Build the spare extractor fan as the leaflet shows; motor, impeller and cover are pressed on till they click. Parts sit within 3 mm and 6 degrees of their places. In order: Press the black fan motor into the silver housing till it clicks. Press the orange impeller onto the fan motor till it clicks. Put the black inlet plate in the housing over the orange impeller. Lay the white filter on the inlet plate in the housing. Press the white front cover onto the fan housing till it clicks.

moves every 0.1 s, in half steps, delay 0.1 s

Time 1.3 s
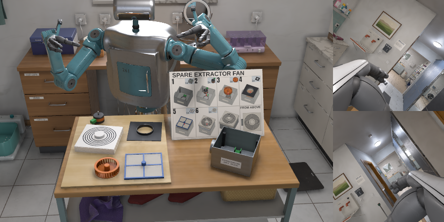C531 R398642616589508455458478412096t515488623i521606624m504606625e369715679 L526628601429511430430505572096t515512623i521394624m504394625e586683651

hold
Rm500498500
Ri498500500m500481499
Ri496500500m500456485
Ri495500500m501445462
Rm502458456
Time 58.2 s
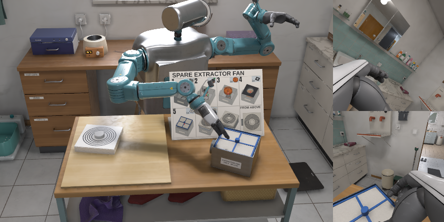C531 R552698538563577507512500401040t515509624i515585625m507544575e448673576 L637628651504511401400505497096t515512623i521394624m504394625e641683729

R373502496500504497500e383506533
R372506501500506497500
R373506506502506499500
R373504509501506502500
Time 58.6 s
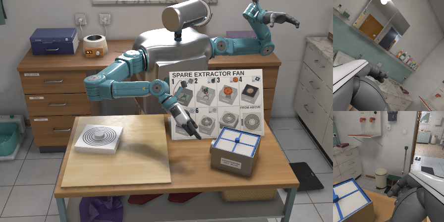C531 R525699538565576505508499400040t515509624i515585625m507544575e424675585 L637628651504511401400505497096t515512623i521394624m504394625e641683729

R374504510501506502500
R376504516501506502500
R377504521500504500500
R376504523501504502500
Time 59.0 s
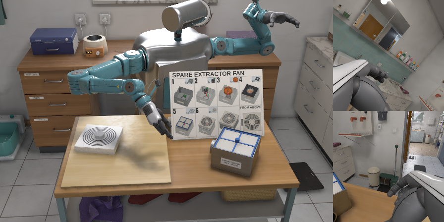C531 R499700541564576502504499400040t515509624i515585625m507544575e404675601 L637628651504511401400505497096t515512623i521394624m504394625e641683729

R377504528501506502500
R378504532501506502500
R378504537500506503500e448496609
R381504540500506503500e458502612
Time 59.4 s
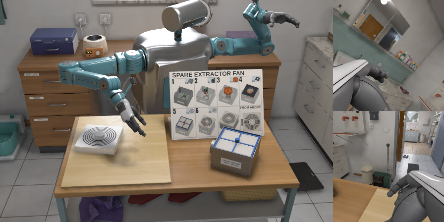C531 R473700547564577499499499400040t515509624i515585625m507544575e391674623 L637628651504511401400505497096t515512623i521394624m504394625e641683729

R380504543502506503500e468502612
R383504546502506503500e478502610
R383504550501506504500e487510608
R386506554501506504500e495516602
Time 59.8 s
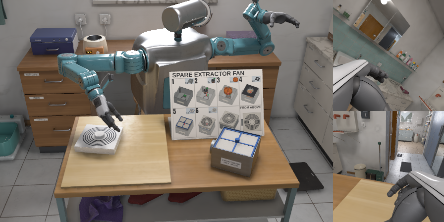C531 R448701556562578496495500400040t515509624i515585625m507544575e386675647 L637628651504511401400505497096t515512623i521394624m504394625e641683729

R388510554501504504500e503518592
R400516550501504504500e508520579
R417524543501504504500
R444528528
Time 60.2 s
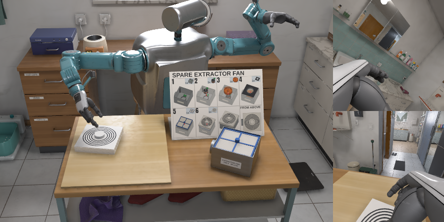C531 R427704567560580494491499400040t515509624i515585625m507544575e387679664 L637628651504511401400505497096t515512623i521394624m504394625e641683729

R471530514
R488520504501500502500
hold
hold
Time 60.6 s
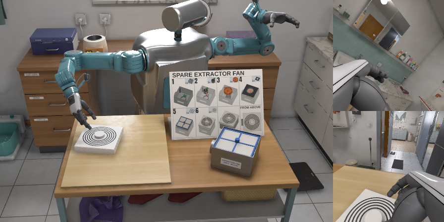C531 R423708569559580494491500400040t515509624i515585625m507544575e388680667 L637628651504511401400505497096t515512623i521394624m504394625e641683729

hold
R514514499t500506500i500494500
R528530497
R532546496t500506500
R528552497i500495500
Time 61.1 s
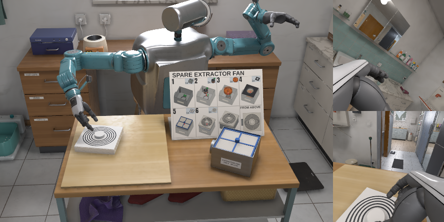C531 R427713568559581494491500400033t515514624i515580625m507544575e388680666 L637628651504511401400505497096t515512623i521394624m504394625e641683729

R518550497t500503500i500495500
R507538500t500503500i500495500
R500522500t500503500i499496500e500508500
Rt500504500i499501500e501510502
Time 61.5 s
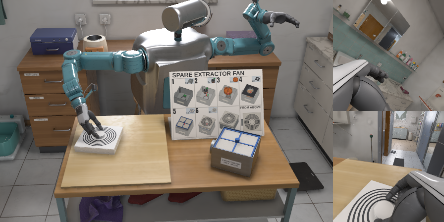C531 R430722568559580494491500400027t515517624i515575625m507544575e388681666 L637628651504511401400505497096t515512623i521394624m504394625e641683729

Rt500499500i500500501
Rt500506500i501493499m500500499
Rt501513498i502485497m500500497
Rt501518497i502482496
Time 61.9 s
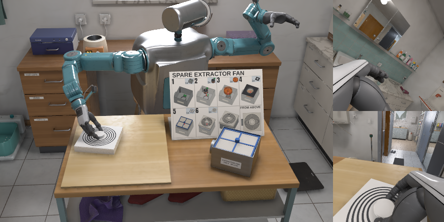C531 R430722568559580494491500400025t515518624i515573625m507544574e388682666 L637628651504511401400505497096t515512623i521394624m504394625e641683729

Rm500500497
Rt501519496i502482496m500500497
Rm500500497
Rm500500497
Rm500500497
